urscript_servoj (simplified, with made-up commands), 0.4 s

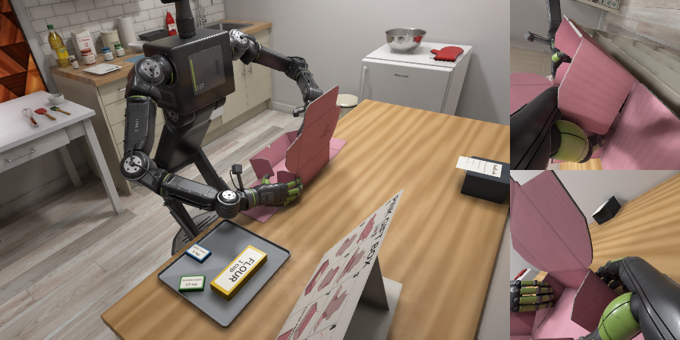R joints 34 41 -49 73 141 -49 -16, 499 -108 891, -31 93 -21, 95 32 1, 91, tips 15 -5 124, 21 100 125, 4 100 125, -12 99 122, -28 99 105. L joints 40 54 -59 109 79 -36 -71, 474 132 866, 58 -14 -80, 12 99 -8, 0, tips 15 -42 123, 24 -54 126, 4 -53 125, -13 -52 123, -28 -52 110. Torso joints 434. Base. Camera 1023 -828 1519, -56 62 -55, 78 63 -7
right: servoj([0.5983, 0.7074, -0.8505, 1.2791, 2.4543, -0.8483, -0.2750])
right: rq_move(15)
right: set_thumb([0.015, -0.005, 0.124])
right: set_index([0.021, 0.100, 0.125])
right: set_middle([0.004, 0.100, 0.125])
right: set_ring([-0.012, 0.099, 0.122])
right: set_little([-0.028, 0.099, 0.105])
left: servoj([0.6909, 0.9463, -1.0230, 1.9038, 1.3861, -0.6234, -1.2372])
left: rq_move(255)
left: set_thumb([0.015, -0.042, 0.123])
left: set_index([0.024, -0.054, 0.126])
left: set_middle([0.004, -0.053, 0.125])
left: set_ring([-0.013, -0.052, 0.123])
left: set_little([-0.028, -0.052, 0.110])
set_torso([0.434])
set_base([0.000, 0.000, 0.0000])

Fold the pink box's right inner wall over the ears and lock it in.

right: servoj([0.5823, 0.7180, -0.8444, 1.3033, 2.4544, -0.8270, -0.2740])
right: rq_move(23)
right: set_index([0.020, 0.096, 0.126])
right: set_middle([0.005, 0.097, 0.125])
right: set_little([-0.028, 0.098, 0.106])
left: servoj([0.6682, 0.9306, -1.0346, 1.8710, 1.3766, -0.6039, -1.2388])
left: set_thumb([0.020, -0.072, 0.108])
left: set_index([0.019, -0.035, 0.117])
left: set_middle([0.005, -0.045, 0.121])
left: set_ring([-0.012, -0.044, 0.119])
left: set_little([-0.027, -0.050, 0.109])
